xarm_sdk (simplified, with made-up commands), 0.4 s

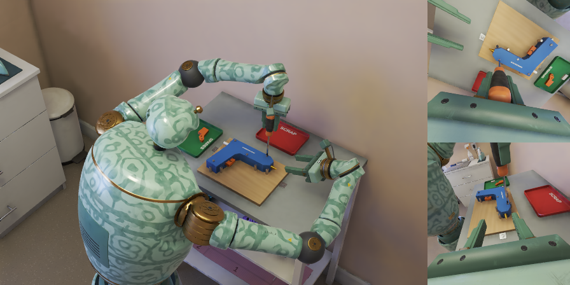R 568 -163 119, -25 88 -41, 96 27 -1, 56. L 570 -35 199, 0 -1 -100, -49 87 0, 29. Base. Camera -445 -1040 1514, 43 56 -70, 79 -61 0
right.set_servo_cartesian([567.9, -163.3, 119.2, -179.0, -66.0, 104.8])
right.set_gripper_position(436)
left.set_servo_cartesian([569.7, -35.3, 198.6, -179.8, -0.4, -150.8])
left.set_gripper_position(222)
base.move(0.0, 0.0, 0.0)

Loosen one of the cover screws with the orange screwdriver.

right.set_servo_cartesian([568.1, -163.2, 118.9, -178.9, -66.0, 104.8])
left.set_servo_cartesian([568.0, -32.9, 194.0, -180.3, -0.2, -95.6])
left.set_gripper_position(0)
base.move(0.1, -0.1, 0.0)
